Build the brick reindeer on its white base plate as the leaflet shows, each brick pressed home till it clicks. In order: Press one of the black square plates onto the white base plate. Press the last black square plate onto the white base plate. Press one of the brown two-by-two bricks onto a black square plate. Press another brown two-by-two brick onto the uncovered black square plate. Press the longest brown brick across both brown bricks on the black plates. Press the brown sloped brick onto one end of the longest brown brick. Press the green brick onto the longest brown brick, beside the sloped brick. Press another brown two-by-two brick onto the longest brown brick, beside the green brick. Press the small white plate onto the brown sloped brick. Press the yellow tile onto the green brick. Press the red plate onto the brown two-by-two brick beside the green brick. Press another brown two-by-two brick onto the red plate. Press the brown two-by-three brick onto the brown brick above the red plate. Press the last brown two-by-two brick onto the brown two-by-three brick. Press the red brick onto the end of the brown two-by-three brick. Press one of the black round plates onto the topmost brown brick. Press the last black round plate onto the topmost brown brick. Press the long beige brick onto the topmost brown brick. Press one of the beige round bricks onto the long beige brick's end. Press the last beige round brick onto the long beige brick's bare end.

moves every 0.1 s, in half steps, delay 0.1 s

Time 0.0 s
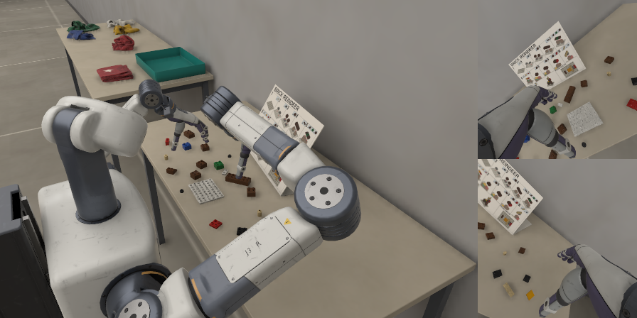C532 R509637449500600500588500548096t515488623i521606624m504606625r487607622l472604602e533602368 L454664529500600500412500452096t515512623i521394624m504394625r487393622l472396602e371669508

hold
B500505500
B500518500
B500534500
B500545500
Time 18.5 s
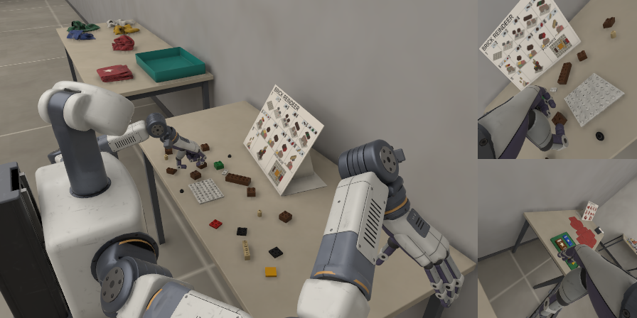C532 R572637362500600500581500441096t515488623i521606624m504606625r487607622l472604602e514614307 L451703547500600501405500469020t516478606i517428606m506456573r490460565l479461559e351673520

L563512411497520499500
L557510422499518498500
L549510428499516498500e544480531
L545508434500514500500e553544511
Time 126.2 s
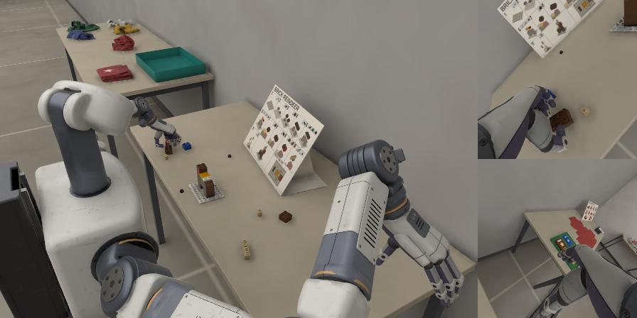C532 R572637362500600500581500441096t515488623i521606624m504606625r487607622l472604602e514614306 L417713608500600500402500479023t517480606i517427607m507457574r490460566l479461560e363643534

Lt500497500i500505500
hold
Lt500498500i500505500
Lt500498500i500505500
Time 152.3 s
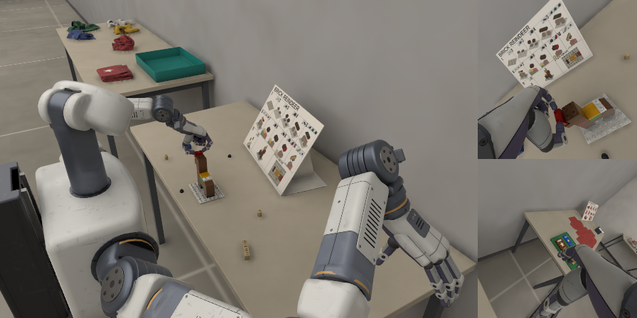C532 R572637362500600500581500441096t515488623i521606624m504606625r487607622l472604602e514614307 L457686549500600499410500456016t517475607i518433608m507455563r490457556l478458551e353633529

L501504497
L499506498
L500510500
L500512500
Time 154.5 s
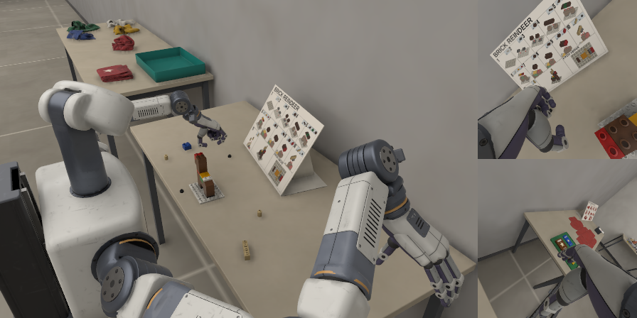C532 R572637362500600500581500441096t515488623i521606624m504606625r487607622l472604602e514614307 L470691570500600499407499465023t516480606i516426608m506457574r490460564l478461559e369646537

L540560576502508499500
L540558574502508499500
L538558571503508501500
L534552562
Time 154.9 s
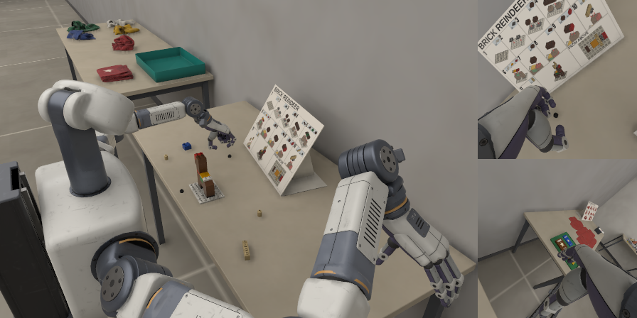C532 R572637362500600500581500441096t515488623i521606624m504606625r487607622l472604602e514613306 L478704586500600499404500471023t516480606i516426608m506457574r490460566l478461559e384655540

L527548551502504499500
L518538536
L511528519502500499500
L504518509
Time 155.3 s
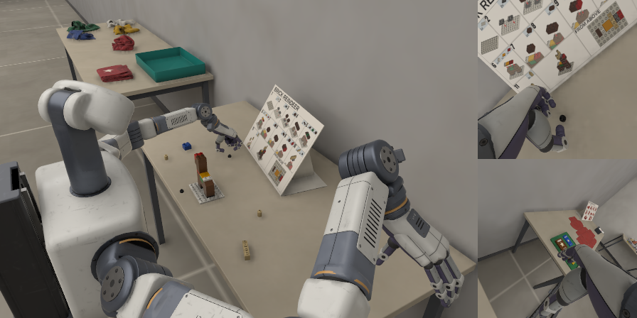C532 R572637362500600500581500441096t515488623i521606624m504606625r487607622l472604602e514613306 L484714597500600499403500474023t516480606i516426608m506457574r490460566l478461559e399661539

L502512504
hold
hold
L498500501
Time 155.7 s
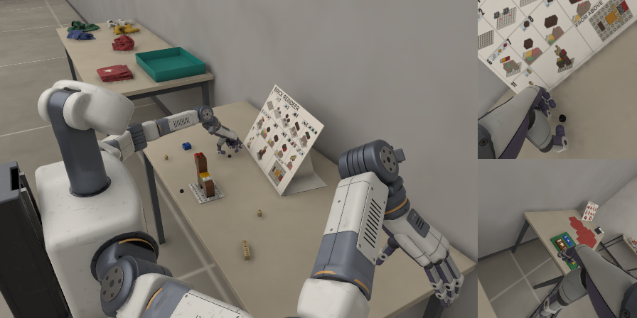C532 R572637362500600500581500441096t515488623i521606624m504606625r487607622l472604602e514613306 L485716598500600500403500474023t516480606i516426608m506457574r490460566l478461559e401663539

hold
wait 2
L499512498t501496500i501505500
L498522496
L498518496i501505500
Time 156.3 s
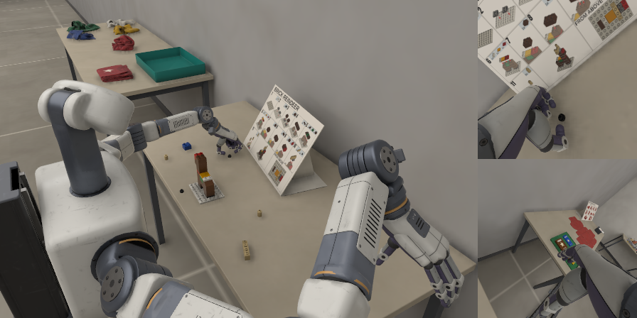C532 R572637362500600500581500441096t515488623i521606624m504606625r487607622l472604602e514613306 L484718598500600500403500474020t516479606i517429608m506457574r490460566l478461559e401663539

L500506500t500497500i500505500
Lt500498500i500505500
Lt500498500i500505500
Lt501497500i501505500
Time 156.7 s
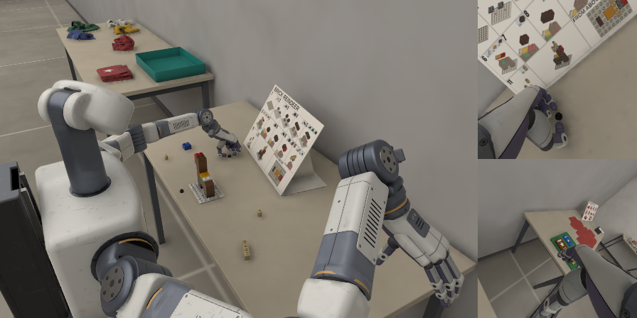C532 R572637362500600500581500441096t515488623i521606624m504606625r487607622l472604602e514613306 L484719598500600500403500474014t517475606i517434608m506457574r490460566l478461559e401664539

Lt501497500i501505500
Lt501496500i501505500
Lt500496500i500505500
Lt500496500i500505500
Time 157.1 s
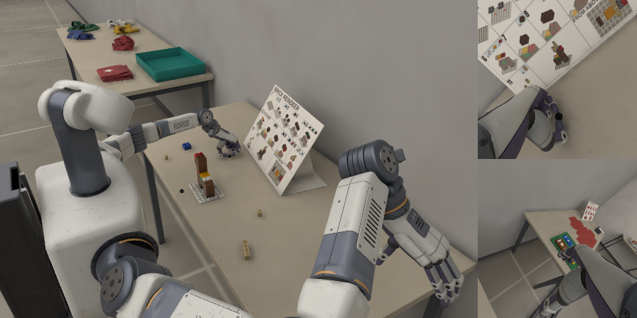C532 R572637362500600500581500441096t515488623i521606624m504606625r487607622l472604602e514613306 L484719598500600500403500474007t518471606i518440608m506457574r490460566l478461559e401664539

Lt500496500i500505500
Lt500496500i501505500
Lt500500499i500502499
Lt501498498i501503497m500500498r500500498l501500498
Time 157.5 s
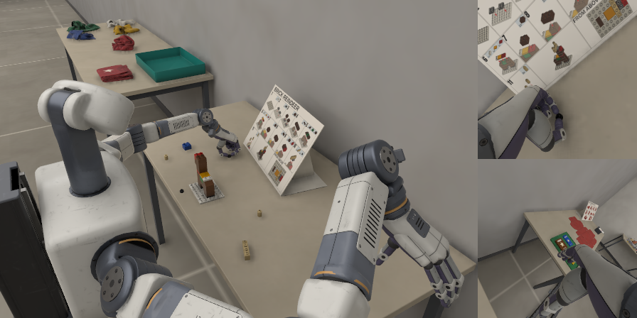C532 R572637362500600500581500441096t515488623i521606624m504606625r487607622l472604602e514613306 L484719598500600500403500474003t517468607i519443609m506457574r490460566l478461559e401664539

Lt500498498m501500497r500500497
L500502500t500495498i501505498l501500497
Lm500500497r500500497
Lm500500497r500500497l500500498
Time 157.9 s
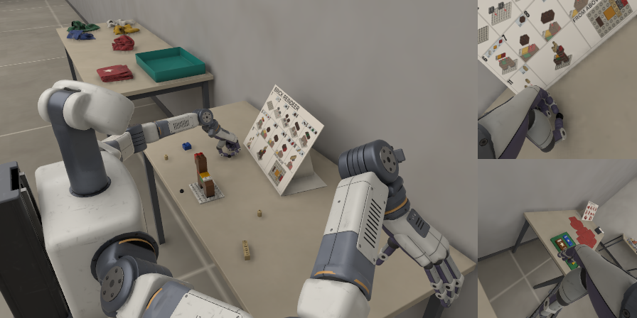C532 R572637362500600500581500441096t515488623i521606624m504606625r487607622l472604602e514613306 L484719598500600500403500474003t518468607i519443608m507457571r490460563l479461557e401664539

hold
L500498500t500497498m500500497r500499498l500499498
L499492498
L496476491500502500500
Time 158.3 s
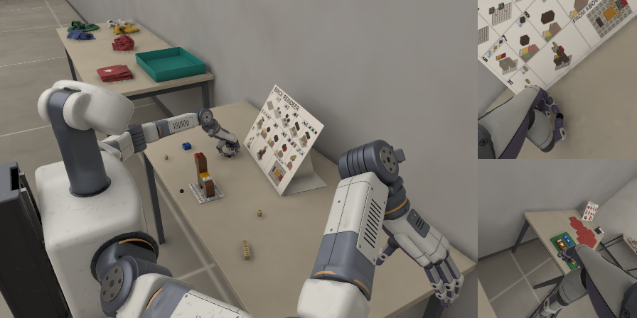C532 R572637362500600500581500441096t515488623i521606624m504606625r487607622l472604602e514613306 L484719598500600500403500474003t518468607i519443609m506457568r491459560l479460555e401664539

L489456476500506500500m500499499r499499499l500500499
L479438452500516500500
L467426430500532500500
L457420414500542500500
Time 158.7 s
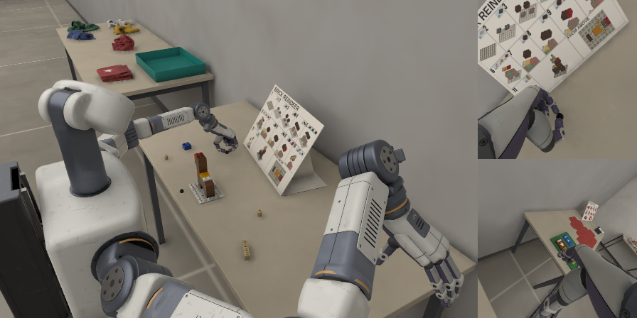C532 R572637362500600500581500441096t515488623i521606624m504606625r487607622l472604602e514613306 L481709591500600500402500482003t518468607i519443609m506456566r490458559l478460553e394661539

L454420407500546500500e427454498
L454422402498548501500e434452494
L454422400498548501500
L453426398497548499500
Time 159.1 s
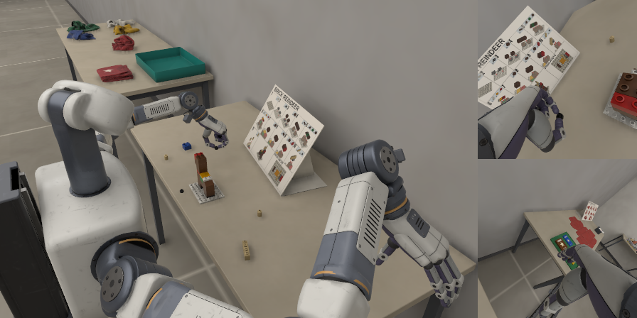C532 R572637362500600500581500441096t515488623i521606624m504606625r487607622l472604602e514614306 L472693571500600501401500514003t518468607i519443609m506456566r490458559l478460553e379652539

L452430397497548499500
L454444400498542501500
L458464411498534501500
L467492431496522502500
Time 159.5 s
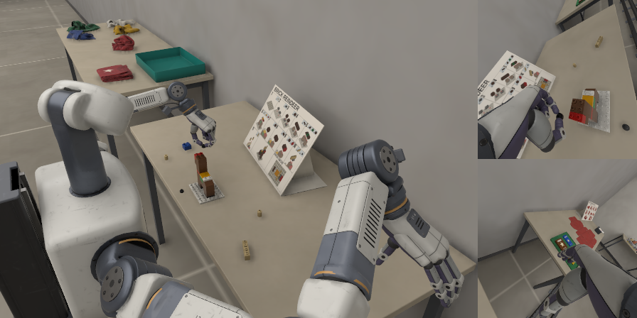C532 R572637362500600500581500441096t515488623i521606624m504606625r487607622l472604602e514613306 L462680551500600501410500544003t518468607i519443609m506456566r490458559l478460553e368644536

L481516462
L494526485
L498522496
L499512498
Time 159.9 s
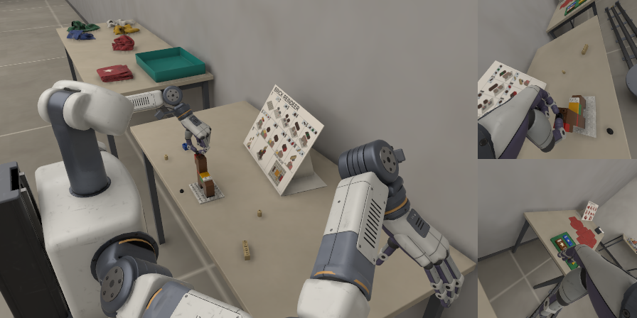C532 R572637362500600500581500441096t515488623i521606624m504606625r487607622l472604602e514614306 L458683544500600500413500550003t518468607i519443609m506456566r490458559l478460553e362640534

hold
hold
hold
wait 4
L501502502502500495500
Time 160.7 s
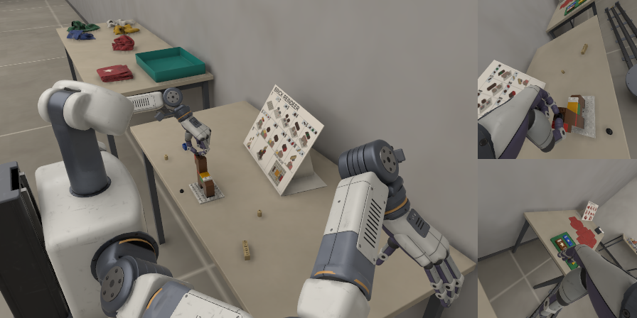C532 R572637362500600500581500441096t515488623i521606624m504606625r487607622l472604602e514613306 L458684543500600500413500549003t518468607i519443609m506456566r490458559l478460553e362640534

L502502504504500489500
L501504502502500490500
L500504500
L500504500
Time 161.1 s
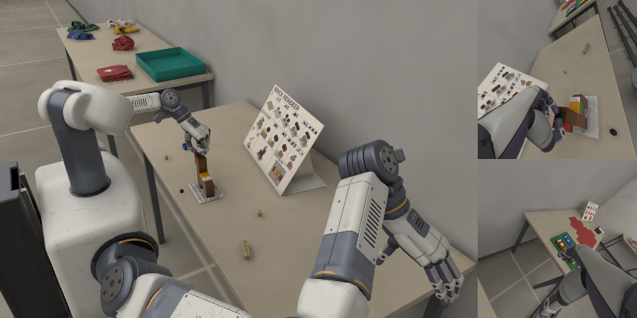C532 R572637362501600500581500441096t515488623i521606624m504606625r487607622l472604602e514613306 L459684544505600501413504550003t518468607i519443609m506456566r490458559l478460553e360638533

L500504500
L500510500
L500514500
L498518501
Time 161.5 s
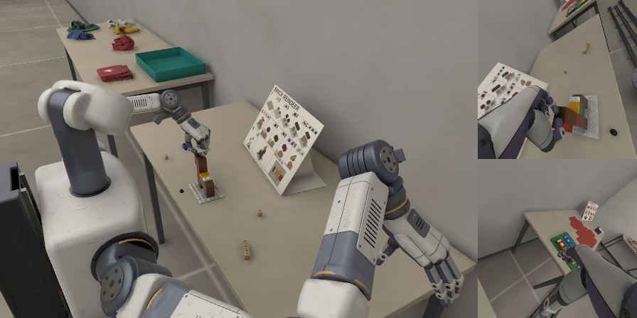C532 R572637362501600500581500441096t515488623i521606624m504606625r487607622l472604602e514613306 L459685544505600501413504549003t518467607i518442609m506456566r490458559l478460553e360638533

L498516501
hold
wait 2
L500508500t500498499i501504499
L500500500t500499500i500502500
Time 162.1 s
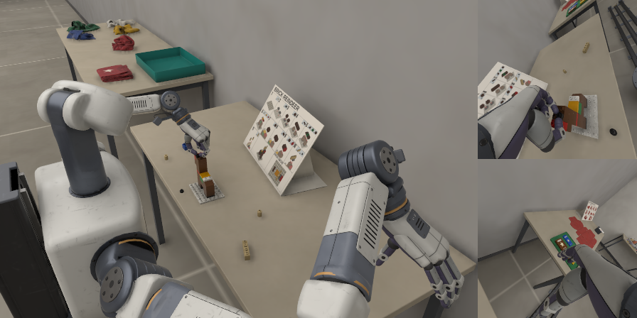C532 R572637362501600500581500441096t515488623i521606624m504606625r487607622l472604602e514614306 L459686544506600501413504549003t518467606i519442608m506456566r490458559l478460553e360638533

L500498500t500501500i500499500
L502494499t500504501i499497500
L500486500t500506501i500494500
L499474498t499507500i498489500m500500504r500500502l500501502
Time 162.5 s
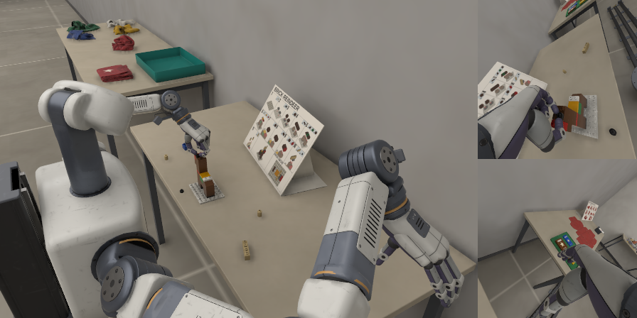C532 R572637362500600500581500441096t515488623i521606624m504606625r487607622l472604602e514614306 L459685544505600501413504549004t518468607i518441608m506456566r490458559l478460553e360638533

L491458489i499491499m500500506l501502503
L480450474500504500500m500500506l501502503
L457478451501516502500m500500504r500500502l501501503
L439524435500530504500r500500502
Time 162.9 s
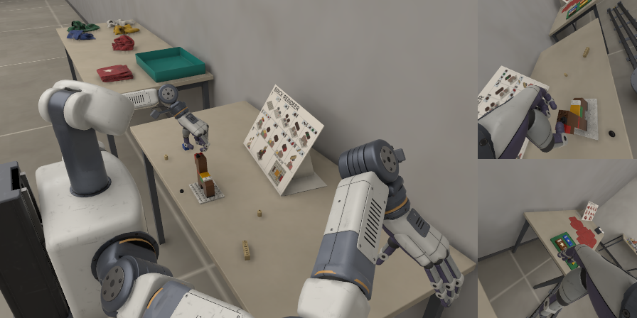C532 R572637362500600500581500441096t515488623i521606624m504606625r487607622l472604602e514613306 L457678542505600501414504550016t517475607i517431608m506456571r490459561l479461556e358636532

L436570439498538505500m500500502r500500502
L446596456497540503500r500500502l500500501
L457616477500542504500r500500502l500500501
L469616494500540504500
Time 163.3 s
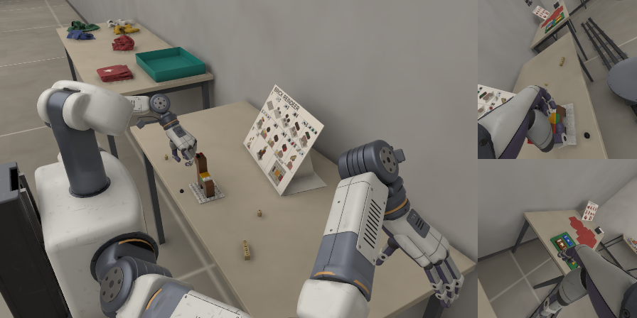C532 R572637362501600500581500441096t515488623i521606624m504606625r487607622l472604602e514614306 L445689530503600500428502570017t517475607i517431608m506456574r490459563l479462558e351630527

L481606511500534504500r500501501l500499501
L493588525501526502500r500501501
L504560529501516502500
L509538525
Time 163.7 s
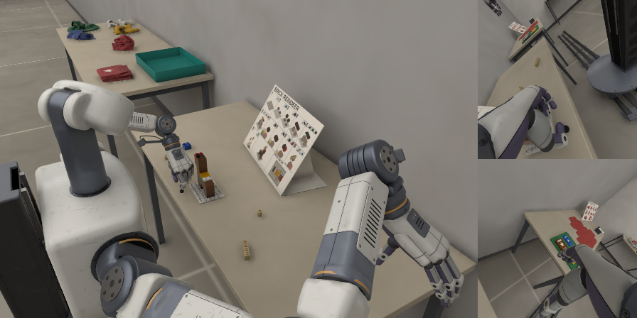C532 R572637362500600500581500441096t515488623i521606624m504606625r487607622l472604602e514613306 L440711531500600500447500585017t517475607i517431608m506456574r490459565l478461559e357636531

L505520517r500500501
L502510510
L502504504
hold
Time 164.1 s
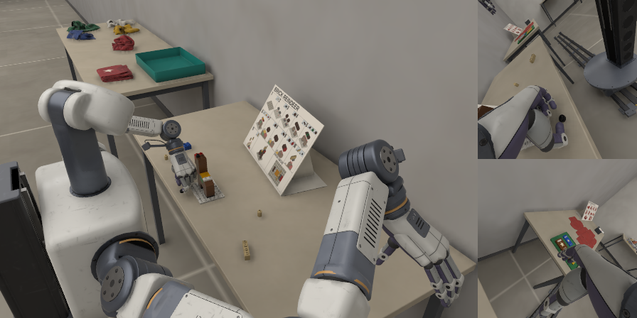C532 R572637362500600500581500441096t515488623i521606624m504606625r487607622l472604602e514613306 L441716535500600500450500587017t517475607i517431608m506456574r490460566l478461559e361641533

L500502500
hold
L500500500
hold
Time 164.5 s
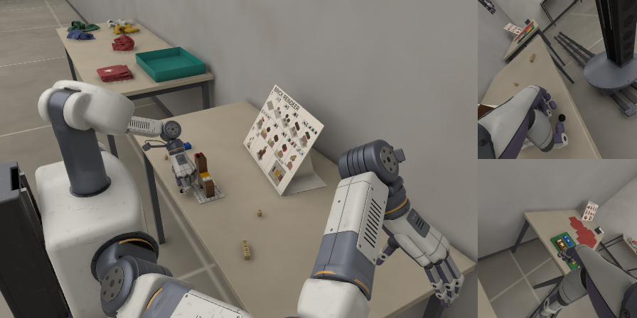C532 R572637362500600500581500441096t515488623i521606624m504606625r487607622l472604602e514613306 L441716535500600500450500586017t517475607i517431608m506456574r490460566l478461559e361641533

hold
L497510499t500495499i500505500
L497520499
L497518499
Lt501498500i501505500
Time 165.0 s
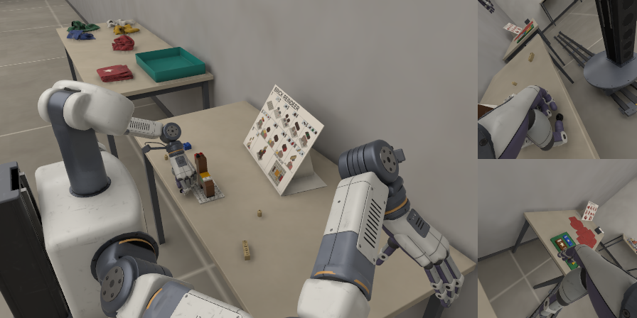C532 R572637362500600500581500441096t515488623i521606624m504606625r487607622l472604602e514613306 L441719535500600500450500586011t517472606i517435608m506456574r490460566l478461559e361641533

Li501505500
Lt500503500i501505500
Li500505500
Lt499504500i500505500
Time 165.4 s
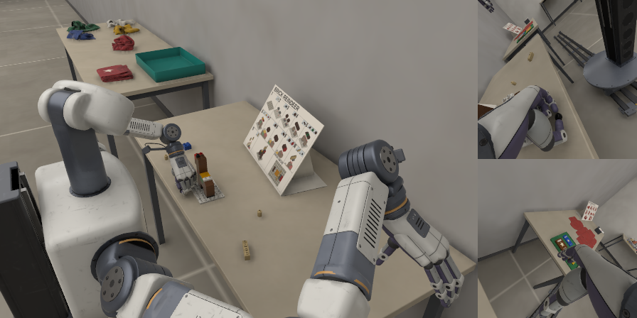C532 R572637362500600500581500441096t515488623i521606624m504606625r487607622l472604602e514613306 L441719535500600500450500586008t518472606i518440608m506456574r490460566l478461559e361641533

Li501505500
Li501505500
Li500505500
Lt500499500i499501500
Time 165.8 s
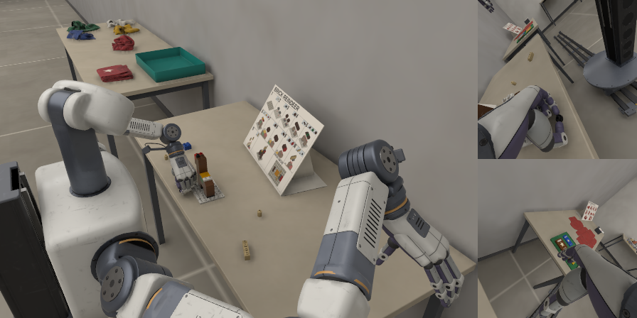C532 R572637362500600500581500441096t515488623i521606624m504606625r487607622l472604602e514613306 L441719535500600500450500586008t517474606i519446608m506456574r490460566l478461559e361641533

Lt500496499i500502498m500500498r500500498l501500499
Lt500495500i500502499m499500500r500501500l501500500
Lt501498500i500501500r500501500
Li501503498m500501500r500500499
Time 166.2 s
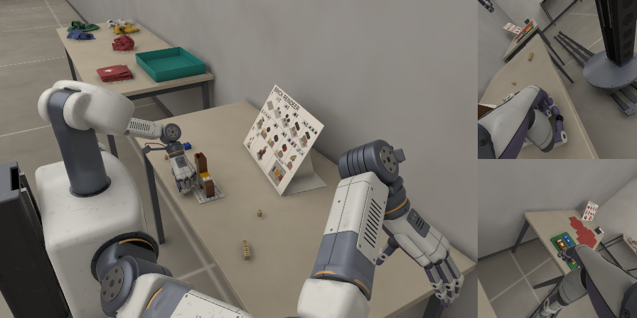C532 R572637362500600500581500441096t515488623i521606624m504606625r487607622l472604602e514613306 L441719535500600500450500586005t517472607i519446608m506456574r490460566l479461559e361641533

Lt500499498i501505497m500500497r500500497l500500498
L500502500t500497498i501506497
Li501505498m500500497r500500497l500500497
Lt500497499m500500497r500500497
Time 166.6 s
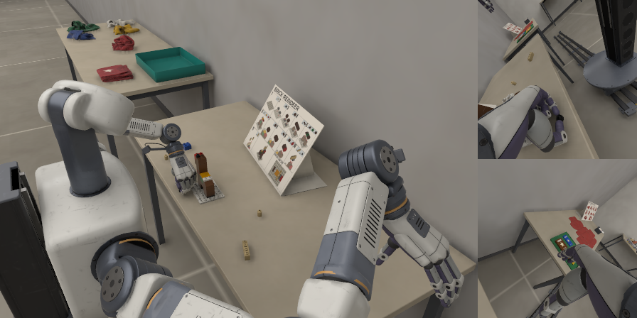C532 R572637362500600500581500441096t515488623i521606624m504606625r487607622l472604602e514613306 L441719535500600500450500586005t518472607i519446608m506456571r490460563l479461557e361641533

Lm500500497l501499498
hold
L499502498m500500497r500499498l500499498
L498498495
L492492488
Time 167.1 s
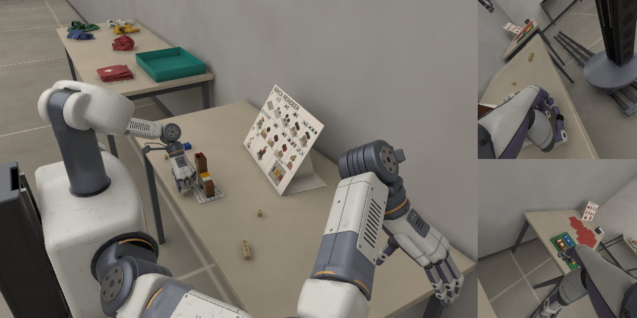C532 R572637362500600500581500441096t515488623i521606624m504606625r487607622l472604602e514613306 L441719535500600500450500586005t518471607i519446609m506456568r490460561l479460555e361641533

L486480473
L478468455500496500500t499498498r500499499l500500499
L474446437500486500500e449446468
L475424428500476500500
